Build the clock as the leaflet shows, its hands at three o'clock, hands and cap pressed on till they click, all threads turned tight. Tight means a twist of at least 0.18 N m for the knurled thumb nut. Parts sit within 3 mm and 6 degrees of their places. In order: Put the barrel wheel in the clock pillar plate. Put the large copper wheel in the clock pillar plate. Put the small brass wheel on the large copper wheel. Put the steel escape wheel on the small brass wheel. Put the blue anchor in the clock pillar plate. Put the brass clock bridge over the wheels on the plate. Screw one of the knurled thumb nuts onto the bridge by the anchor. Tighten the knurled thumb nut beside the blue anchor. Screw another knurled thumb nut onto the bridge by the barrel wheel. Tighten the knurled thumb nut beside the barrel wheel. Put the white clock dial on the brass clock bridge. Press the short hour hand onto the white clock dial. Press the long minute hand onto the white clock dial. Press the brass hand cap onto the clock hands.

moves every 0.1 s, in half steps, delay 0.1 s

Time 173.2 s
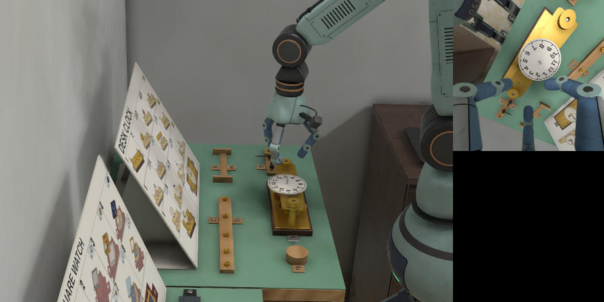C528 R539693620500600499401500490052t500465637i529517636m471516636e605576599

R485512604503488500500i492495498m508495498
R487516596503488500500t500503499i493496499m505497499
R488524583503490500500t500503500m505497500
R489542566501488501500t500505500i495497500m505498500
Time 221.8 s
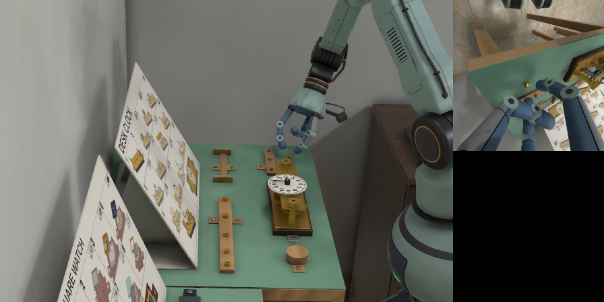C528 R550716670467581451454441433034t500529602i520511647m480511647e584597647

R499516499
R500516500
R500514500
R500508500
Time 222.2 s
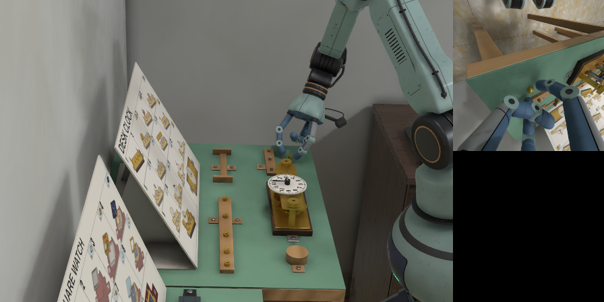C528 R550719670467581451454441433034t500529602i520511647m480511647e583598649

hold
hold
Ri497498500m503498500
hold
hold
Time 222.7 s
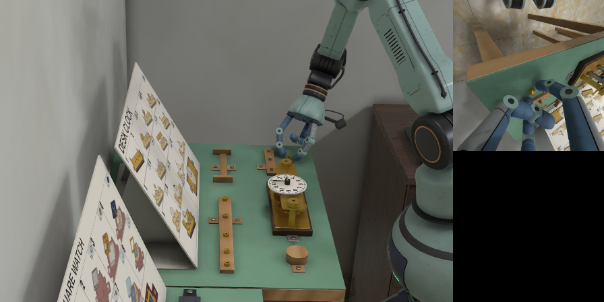C528 R550720670467581451454441433032t500529602i519511647m481511647e583599649

Ri497498501m503499501
Ri497498500m503499500
Ri497498500m503498500
Ri497499500m503498500
Ri497499500m503498500
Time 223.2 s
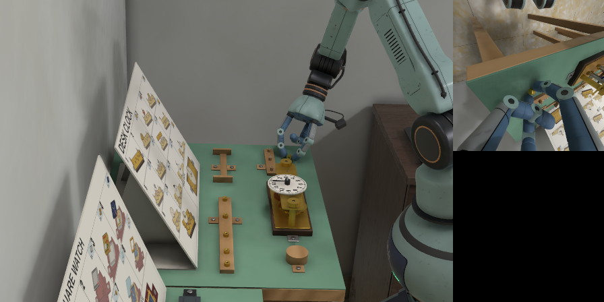C528 R550720670467581451454441433026t500529602i514508647m485509647e583599649

Ri497499500
Ri497498500m503498500
Rm502497500
Ri498498500
Ri498497500m502497500
R500500500
R500496500i498497500m502497500
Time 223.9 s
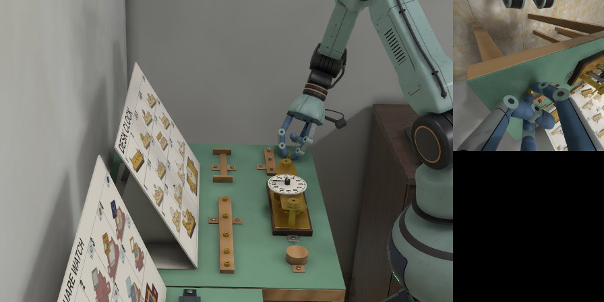C528 R550719670467581451454441433022t500529602i512507648m487508649e583599649

R500490500i497497499
R500486500503500500500t500499499i495497498m502498499
R499488499512500492500i494498497
R497492495523500483500i497500499m501499500
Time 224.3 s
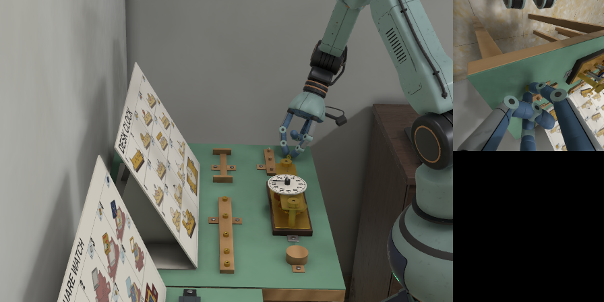C528 R550717670468582453454443432017t500528602i508503647m489505649e583597648

R495494493529498480500t500500499
R497496495530500479500t500499499i501501500
R497496497530500479500t500499500
R498496496531500480500t500499500
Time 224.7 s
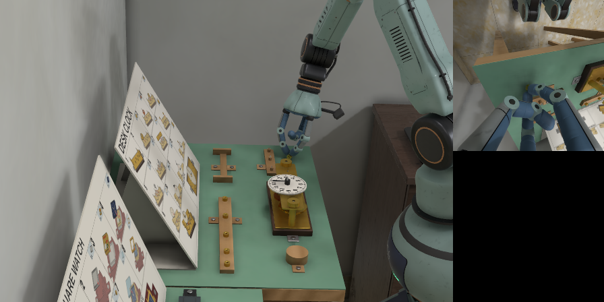C528 R550716669481594472447466422015t500527600i506504646m489504649e583591637

R497498495531500480500t500500499
R497498495530500479500t500500498
R497498495530500479500
R497498495530500479500
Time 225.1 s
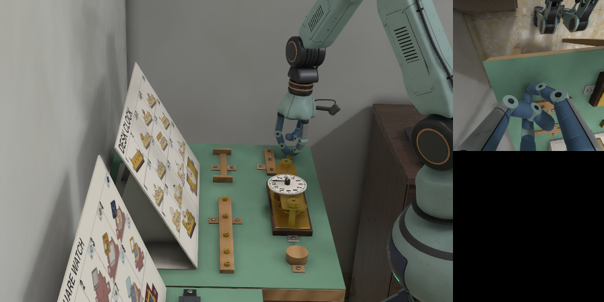C528 R550716669496600494444493417015t500527599i507504646m489504649e583587626

R497498495530500479500t500500501
R497498495531500480500
R496498496531502480500
R496498496530502479500t500500499
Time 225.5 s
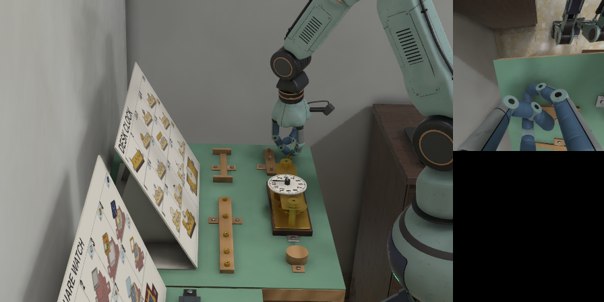C528 R549715668511598517446520418015t500527600i507504646m489504649e581586619

R496500496530500479500
R496500496531500480500
R496500496531500480500t500500499
R496502496531500480500t500500499
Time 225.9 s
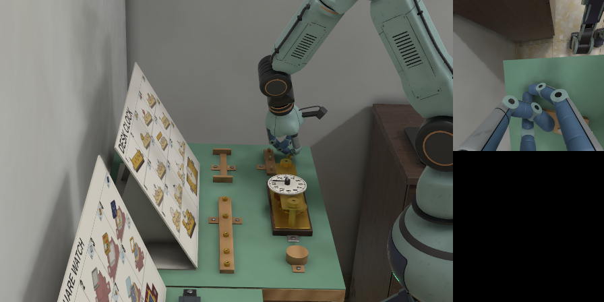C528 R549715668526589538451546426015t500527599i507504646m489504649e576588616

R497502495531500480500
R497502495530502481500
R497506497518502489500t500500501
R500512500507500495500t500500502
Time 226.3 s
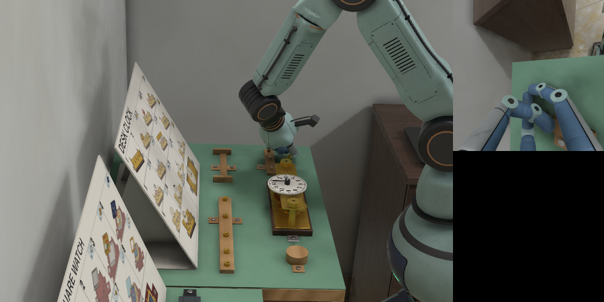C528 R548715667538574556459567439015t500527598i507504646m489504649e567594613

R501512501t500500501
R500508500t500499499i500501501
Rt500499499i499502501m500499500
Rt500500499i498503501m501499500
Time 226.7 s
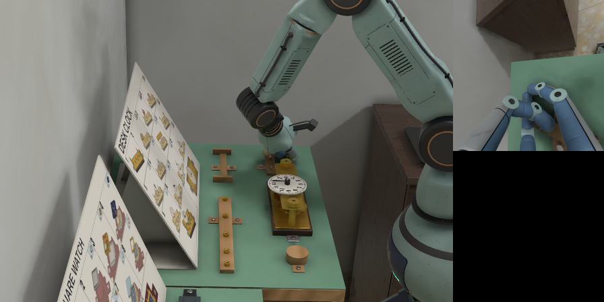C528 R548717667538573557459569440014t500527598i507502646m489504649e564596614

Rt500500499i498505501m501499500
Ri499506501m502498499
Ri500506502
R500500500t500501501i501507502
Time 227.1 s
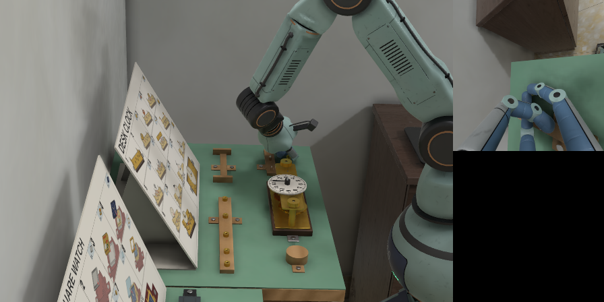C528 R548717667538573557459569440013t500526597i507502646m489502649e564596613

R500496500i502507502m502498500
R501494501t500501502
R501490501t500501502i501504500
R500480500t500500501i500498499
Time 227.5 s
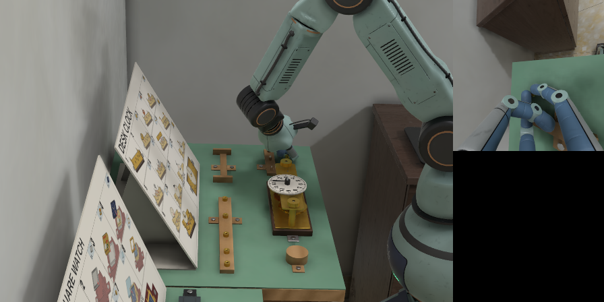C528 R548716667538573557459569440016t500528599i508508648m491500649e565595613

R500474500i499496499
R500482500t500499500i499496499
R500494500t500499500
Rt500499499
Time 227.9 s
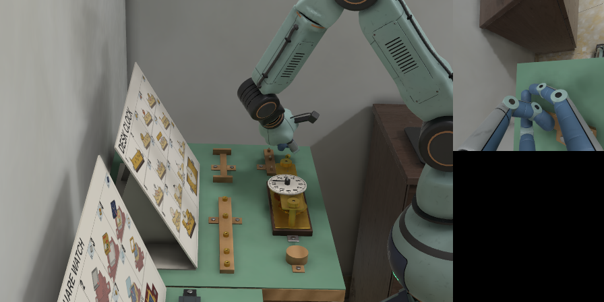C528 R548712667538573557459568439014t500527600i507505647m492500648e568593612

hold
Rt500500499i503501500m499505500
hold
Rt500501500m499505500
Rt500501501i503502500m498503500
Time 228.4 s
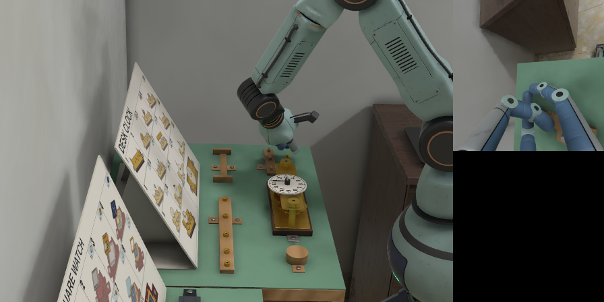C528 R548712667538573557459568440015t500527598i509505647m491504648e568593612

Ri503502500m497502500
Rt500499499m497502500
Rt500499500i503502500m497502500
Rt500499500i503502500m497502500
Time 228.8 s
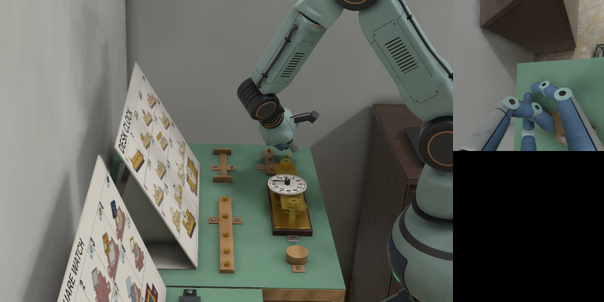C528 R548712667538573557459568440020t500527598i512507647m489506648e568593612

Rt500500499m497502500
Ri503502500m497502500
Ri503502500m497502500
Rt500500501m497502500
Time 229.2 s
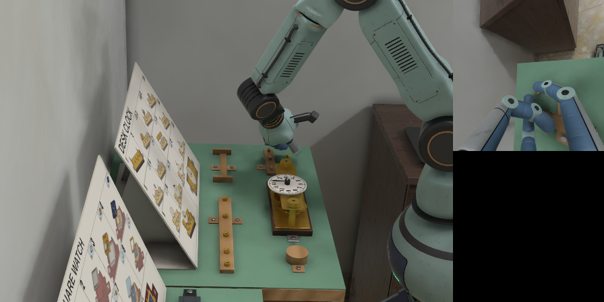C528 R548712667538573557459568440025t500527597i515509646m485509648e568593612

Ri503502500m497502500
R500500500497500503500t500501502i504502500m497502500
R503500503486500509500t500501502i504502500m497502499
R504500504475500516500t500501502m497501499
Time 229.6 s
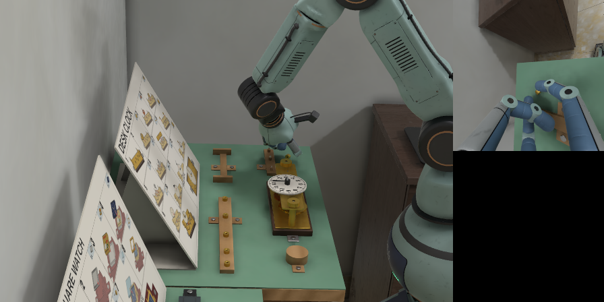C528 R548712667537575555458566438031t500527599i519511646m482511648e568593612

R504500504471500517500t500501502m497501499
R503500505471500520500t500500502
R503502505470500521500
R506502505470500519500t500500501
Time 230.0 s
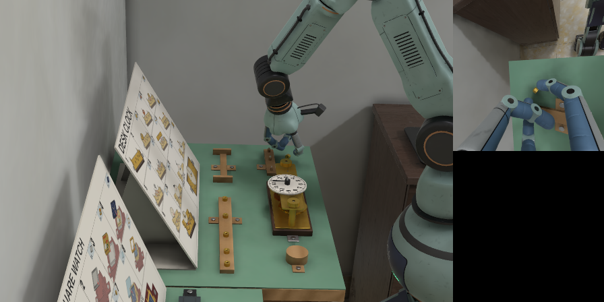C528 R549712668526589538450546426035t500528602i521512646m479512647e576588614

R503502505470500519500t500500499
R503502505471500520500
R503502505471500520500t500500499
R504504504470498521500t500500501
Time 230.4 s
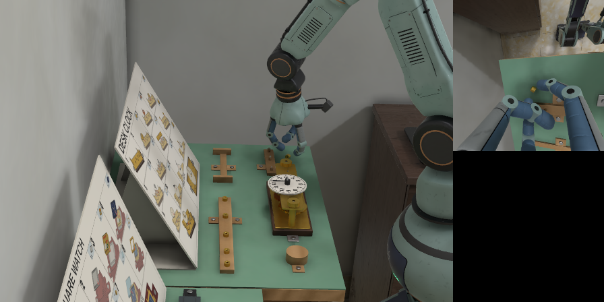C528 R549713668512598517445521419035t500528601i521512646m479512647e581586617

R504504504469498520500
R502504504470500519500
R502504504471500520500
R502506504471500520500t500500499
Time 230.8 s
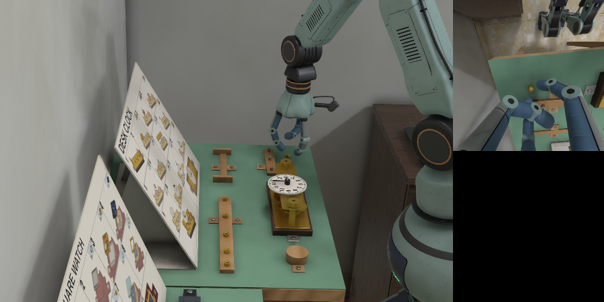C528 R550714669497600495444494417035t500528603i521512646m479512647e583586623

R502506504470500521500
R503506505470498521500
R503504505471498520500t500500501
R503504503473500519500
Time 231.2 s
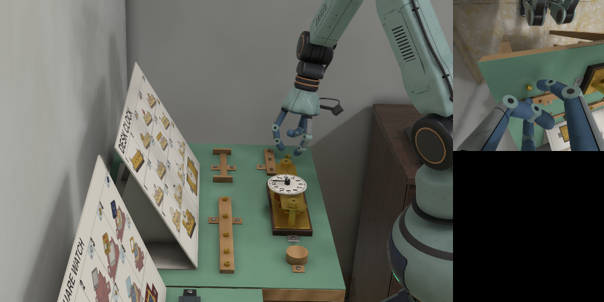C528 R550715669482595473447468421035t500528601i521512646m479512647e583589632

R500504503484500512500
hold
Rt500500499
hold
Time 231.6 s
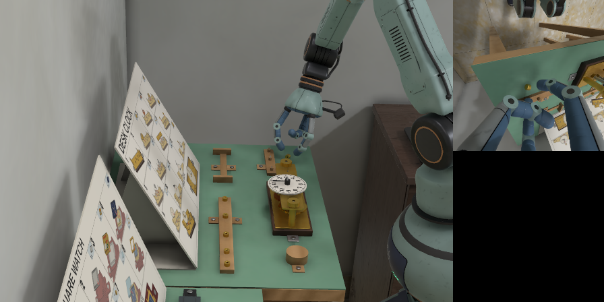C528 R550715669475590464450456425035t500528603i521512646m479512647e583592639

hold
R499506501500494500500t500500501
R496512502500488500500t500500501
R493514502500488500500
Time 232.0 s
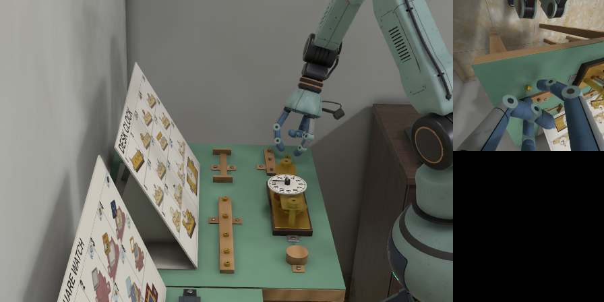C528 R550716670477590463452456424035t500528602i521512646m479512647e583593639

R493514502500488500500
R496512502500492500500t500500499
R499510501
R500510500
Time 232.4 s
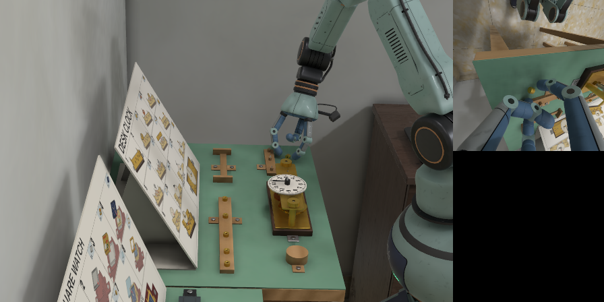C528 R549719670479590461458456421035t500528602i521512646m479512647e581595642

R500510500t500500501
Rt500500501
hold
Ri501499501
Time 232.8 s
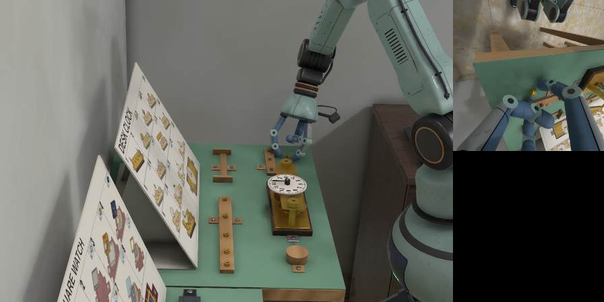C528 R549720670479590461458456421036t500528603i521513646m479513647e580596643

Rt500500499i501498501
Ri500497501
R503500500500506500500i500498500
R506496500500510500500
R504496501500508500500t500500501
R501496501
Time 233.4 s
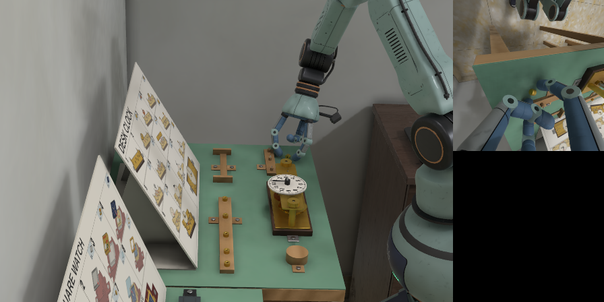C528 R549719670478590462455456422035t500528602i521512647m478512647e581595642

R500498500
Rt500500499
Ri498499501m502499501
hold
Rt500500501
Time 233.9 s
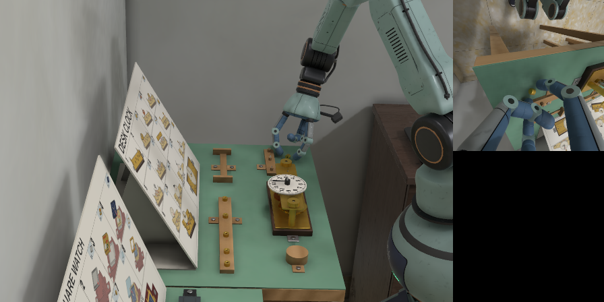C528 R549719670477590462454456423035t500528602i521511647m479512647e582595642

Rt500500501i498500500m502499500
Ri498500500m502499500
Ri498499500m502499500
Rt500500499i498499500m502499500
Ri498499500m502499500
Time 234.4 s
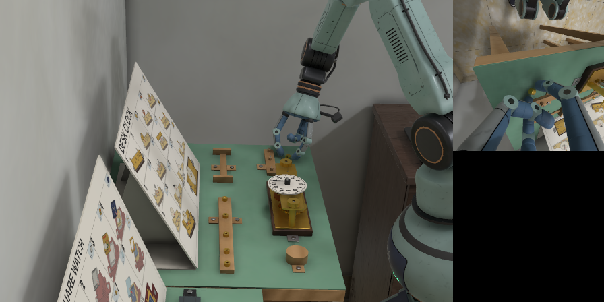C528 R549719670477590462454456423031t500528603i518510647m482510648e582595642

Ri498499500m502499500
Rt500500501i498499500m502499500
Rt500500501i498499500m502499500
Ri498499500m502499500
Ri498499500m502499500
Rt500500499i498499500m502499500
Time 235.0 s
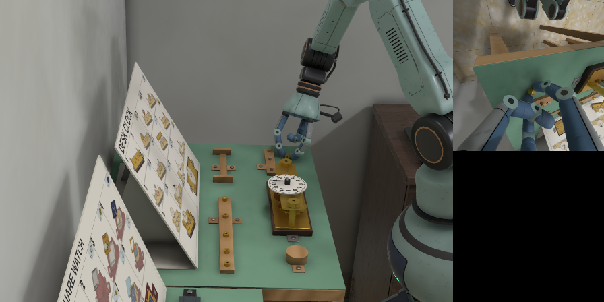C528 R549719670477590462454456423026t500528603i515508647m485508648e582595642

Ri498499500m503499500
Ri497499500m503499500
Rt500500501
R500500500i498499500m503498500
Ri498498500
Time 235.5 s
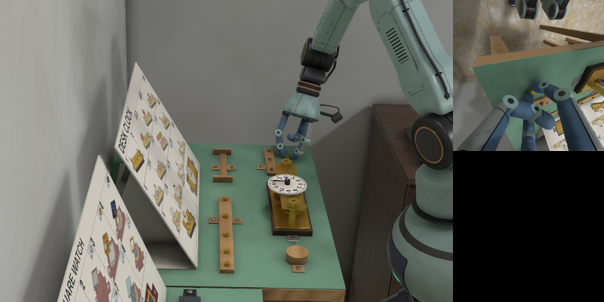C528 R549719670477590462454456423023t500528602i512507648m487508648e582595642

Ri497498500m504497499
Rt500500499i496498499m505496498
Ri495497497
Rm505497497
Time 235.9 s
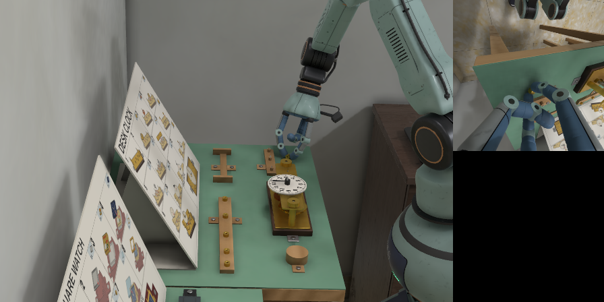C528 R549719670477590462454456423021t500528603i512507649m488506649e582595642

Ri495497498
Rt500500499i494499497m504498498
Rt500499500i493500497
hold
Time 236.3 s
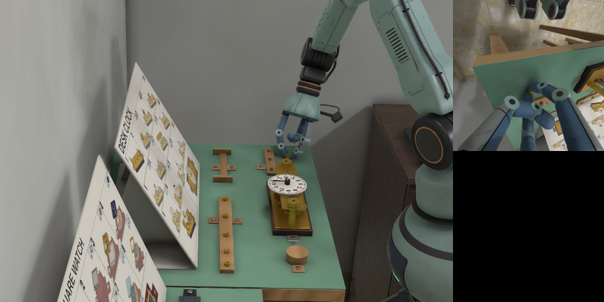C528 R549719670477590462454456423019t500528602i511505647m489505648e582595642

Rt500499500i494500498
Rt500500499i495499498
Rm503499499
Rt500500499
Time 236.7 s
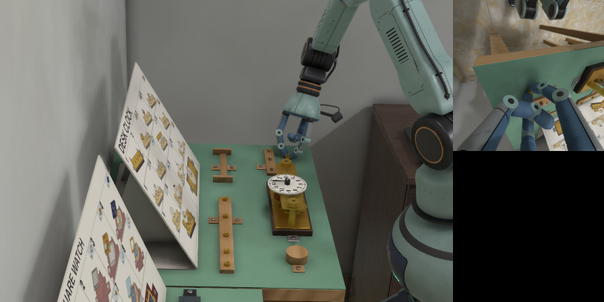C528 R550719670477590462454456423019t500528601i510505647m488505648e582595642

hold
hold
R497500497512500492500
R497498495525500484500
R495496490527500481500
